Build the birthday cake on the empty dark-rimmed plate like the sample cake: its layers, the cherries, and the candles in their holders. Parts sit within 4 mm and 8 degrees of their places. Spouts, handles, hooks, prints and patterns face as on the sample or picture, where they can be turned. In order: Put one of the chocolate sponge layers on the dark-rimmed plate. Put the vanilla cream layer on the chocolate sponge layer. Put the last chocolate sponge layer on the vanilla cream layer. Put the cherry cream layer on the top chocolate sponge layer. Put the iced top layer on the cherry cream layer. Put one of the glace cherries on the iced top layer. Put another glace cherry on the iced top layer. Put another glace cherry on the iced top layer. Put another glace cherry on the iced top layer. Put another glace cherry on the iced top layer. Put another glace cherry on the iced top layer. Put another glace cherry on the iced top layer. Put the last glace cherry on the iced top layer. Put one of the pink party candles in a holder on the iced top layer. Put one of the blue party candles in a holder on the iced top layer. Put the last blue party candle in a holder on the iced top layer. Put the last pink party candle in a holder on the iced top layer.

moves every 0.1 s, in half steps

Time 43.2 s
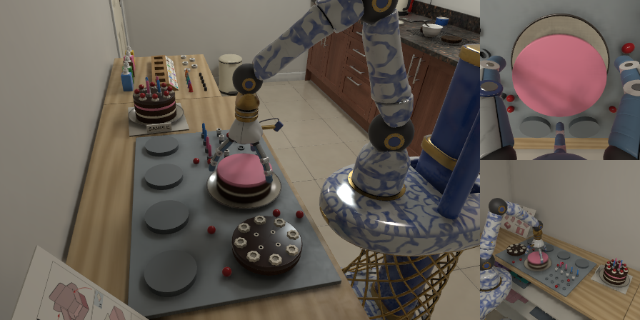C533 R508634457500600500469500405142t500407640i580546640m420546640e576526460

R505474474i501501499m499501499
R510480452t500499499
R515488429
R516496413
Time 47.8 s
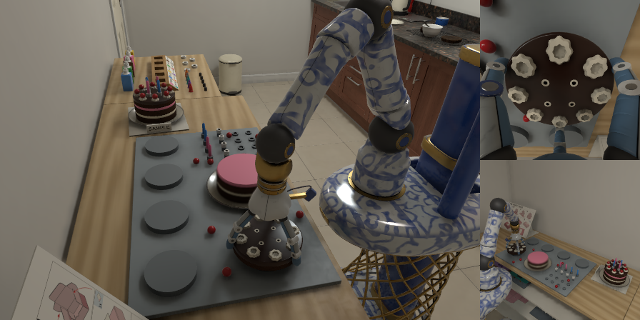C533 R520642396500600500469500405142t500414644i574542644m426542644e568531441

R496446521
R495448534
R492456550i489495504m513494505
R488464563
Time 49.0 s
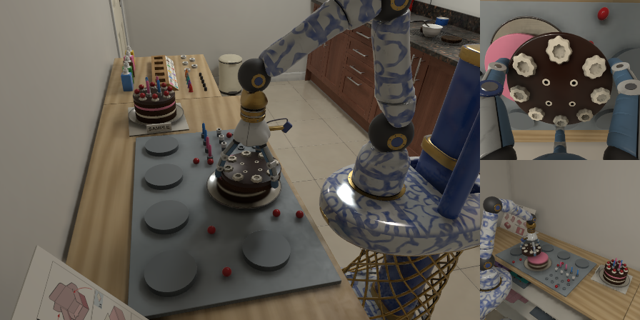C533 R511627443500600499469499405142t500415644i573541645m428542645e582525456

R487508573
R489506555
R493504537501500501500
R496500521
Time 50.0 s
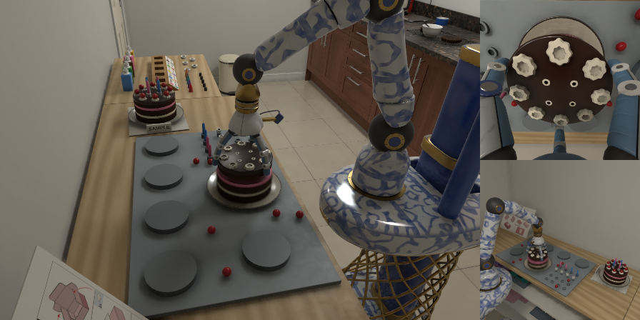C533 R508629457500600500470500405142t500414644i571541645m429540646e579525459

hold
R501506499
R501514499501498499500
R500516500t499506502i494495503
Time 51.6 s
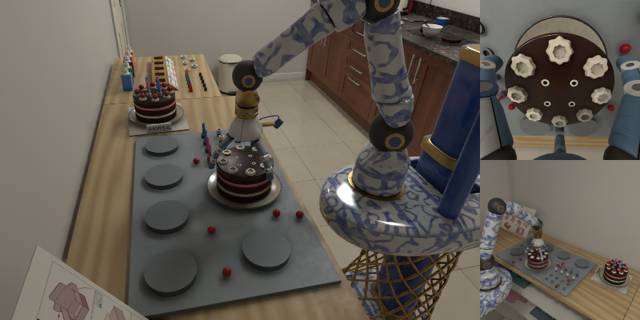C533 R508633457500600501470501404142t500405639i581547639m419546639e577526459

hold
hold
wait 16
R500488500
R500472500
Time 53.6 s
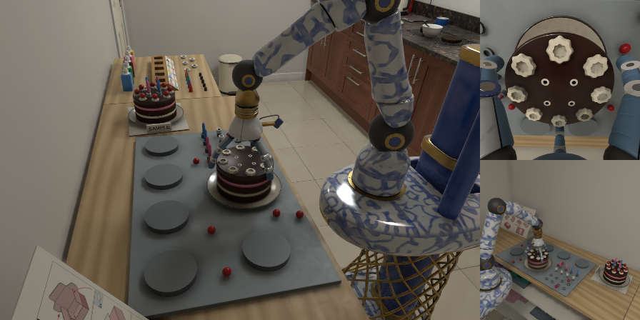C533 R508632457500600501470501404142t500406639i581547639m418546639e578526459

R501456501
R501446499t500503502i497498502m502499502
R500450492t500508505i492495505m507496505
R498464482t500512507i489494507m511494507
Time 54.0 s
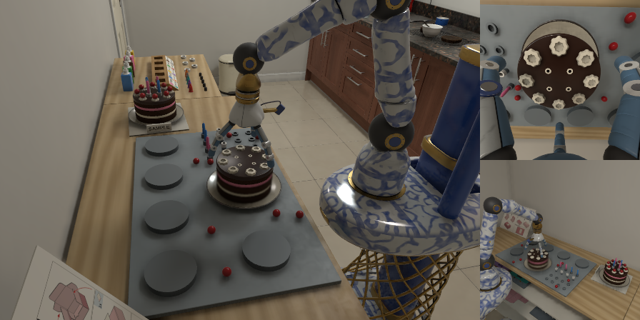C533 R509621456500600501470501405142t500410642i579545641m421545641e583524458

R495480468t500510505i491495505m511494505
R493492455t500508502i492495503m510495503
R493500446t500506501i491495501m509495501
R493504446t500504500i489493500m511494500
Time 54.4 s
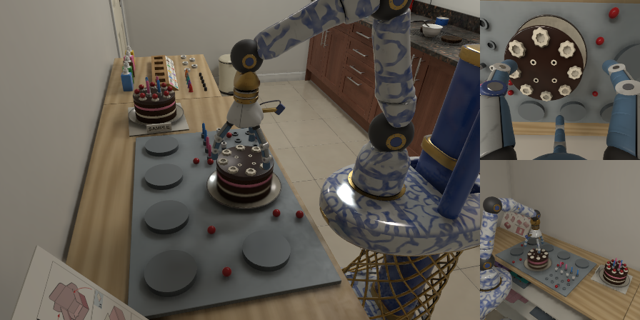C533 R507619447500600501470501405138t500422647i566538647m434538647e582525456

R493506446t500504500i490494500m511494500
R493508446499500501500t500507500i490494500m511494500
R491508448t500510500i489494500m511494500
R493510449t500510500i489494500m511494500
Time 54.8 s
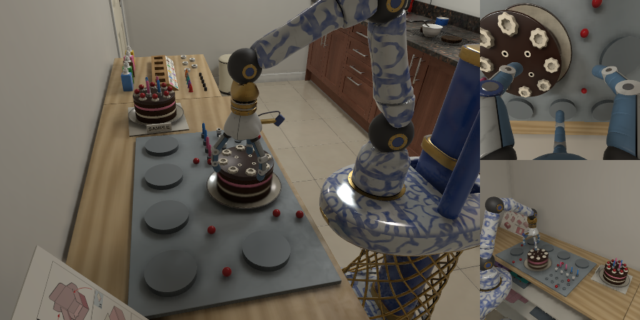C533 R505620435500600501470501405111t500431647i553531647m448530646e578526454

R494512448t500509500i489494500m511494500
R494512448t500508500i489494500m511494500
R493512449t500509500i489494500m511494500
R491512448t500509500i490494500m510494500
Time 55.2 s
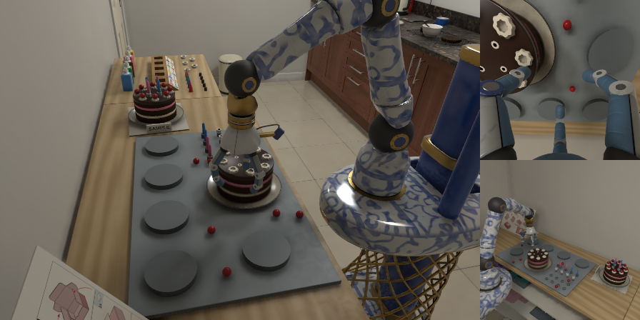C533 R504623424500600501470501405083t500442647i540523646m461523646e574528451

R493514449t500510500i490494500m510494500
R493514449t500510500i490494500m510494500
R493514449t500511500i490494500m510494500
R493516449t500512500i490494500m509495500
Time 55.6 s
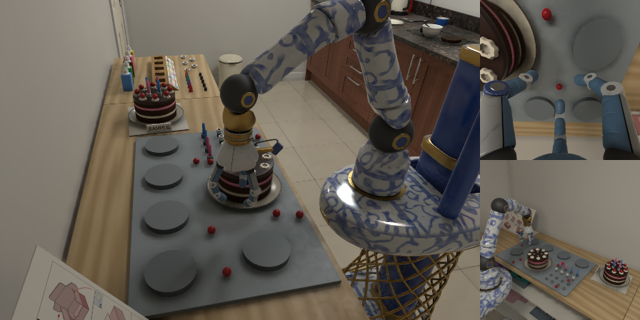C533 R502626412500600501470501405056t500455647i528516647m473516647e568530447

R493516449t500512500i496497500m504497500
R493516449t500513500i496498500m503498500
R494518451t500513500m502499500
R494520451t500507497i489494496m511494496
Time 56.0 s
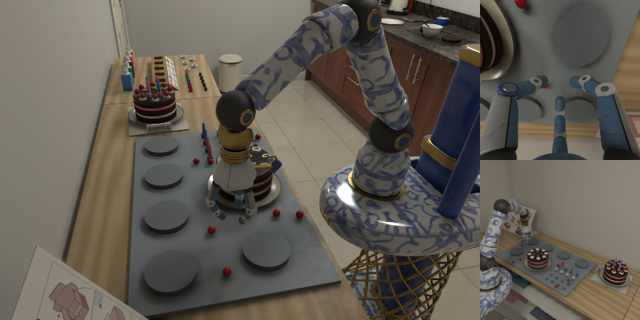C533 R501630401500600501470501405036t500472647i522513647m478512647e563534442

R492520451t500502500i499499500m501500500
R493520452t500504499i497498499m503498499
R494522453t500513496i489493494m511493494
R494524453499502501500t500500501i502501501m498501501
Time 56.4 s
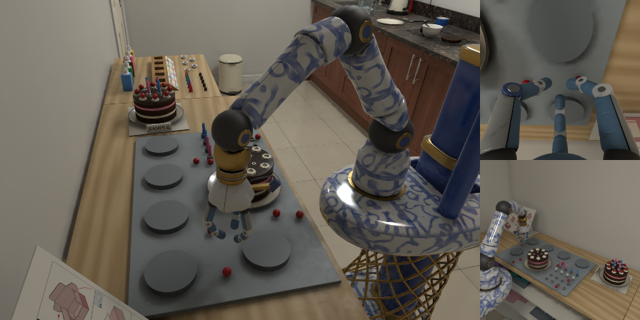C533 R499635390500600501470501405020t500479645i515508644m485508644e557539436

R493526455t500497502i506504503m494504503
R495528459m491505504
R496526475
R498520487t500499500
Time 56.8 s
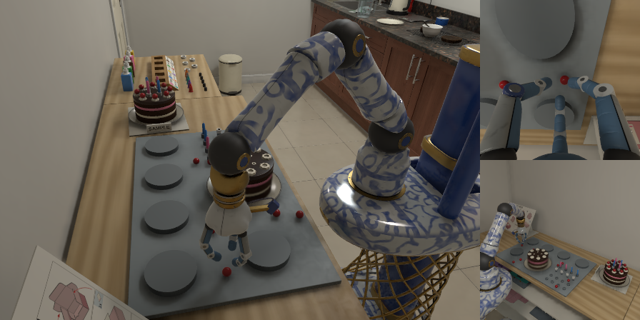C533 R498641381500600501469501405030t500477647i520512647m480512647e554544431

R500510497
hold
hold
hold
hold
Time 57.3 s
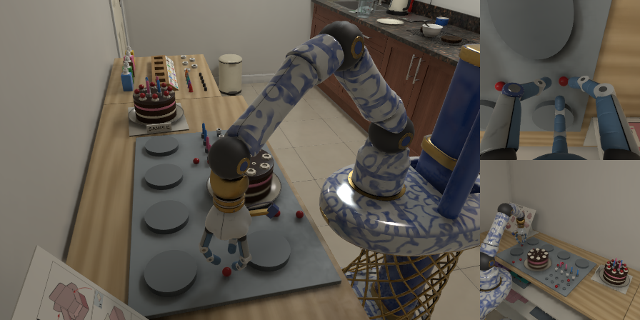C533 R498642381499600500469500405032t500476647i520512647m479512647e553544430

R500506494499500499500
R498514490
R497526492
R497532494
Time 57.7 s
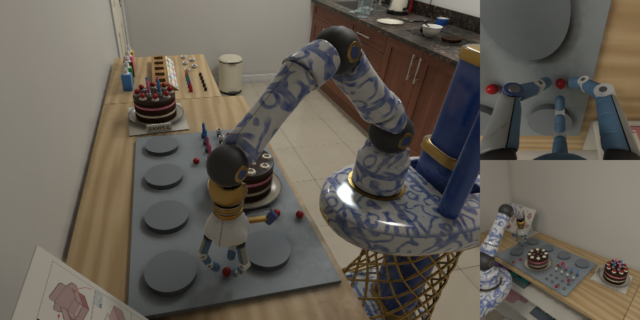C533 R498647379500600500469500405032t500476647i520512647m479512647e551546429

R499526499
R499516499t500503500i497498500m503499500
R500510500t500505500i495497500m505498500
Rt500505500m505497500
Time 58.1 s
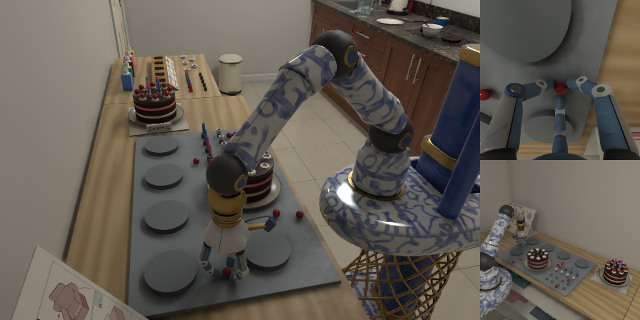C533 R497650379500600500469500405025t500480647i517510647m482510647e550548428

Rt500505500i495497500m505497500
Rt500505500i495497500m505497500
Rt500505500i495497500m505497500
Rt500502499i496498498m504498498
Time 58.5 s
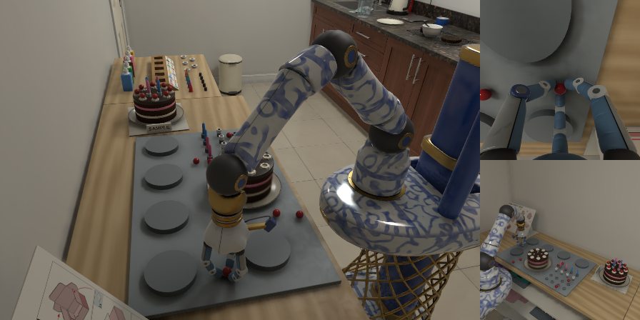C533 R497650379500600500469500405017t500483647i514509648m486509648e550548428

Rt500505497i492495495m508495495
Rt500506496i491494494m509495494
Ri491495495
R500490500i492496496m507496496
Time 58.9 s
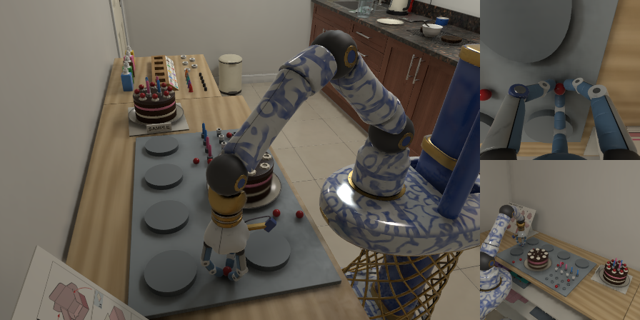C533 R497650379500600500469500405015t500483646i514507647m487508646e550548428

R501478501
R502466510
R505460521
R511456544
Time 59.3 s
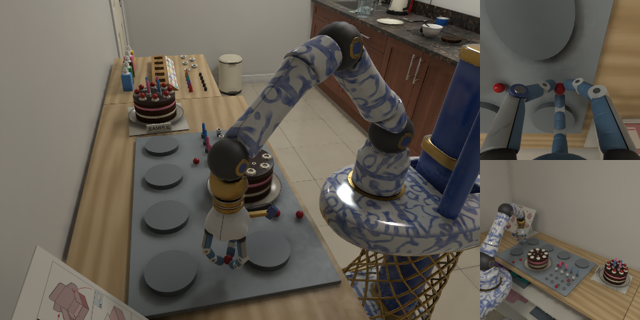C533 R498643382500600500469500405016t500484646i513508647m486508646e553545431

R516454567
R518454583
R519458587
R521464589
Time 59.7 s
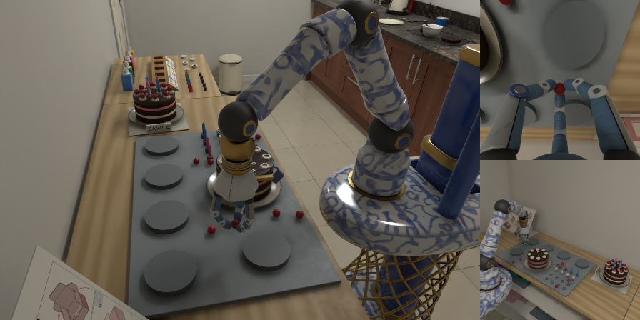C533 R502633401499600499469499405015t500484646i513508647m486508646e562535441

R521466591
R521470591
R521472594
R521474594
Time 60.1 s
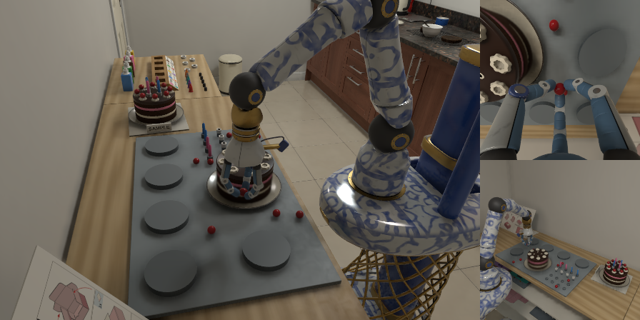C533 R507626421499600499469499405015t500484646i513508647m486508646e573528450

R521476591
R518480583
R515486572
R511496555
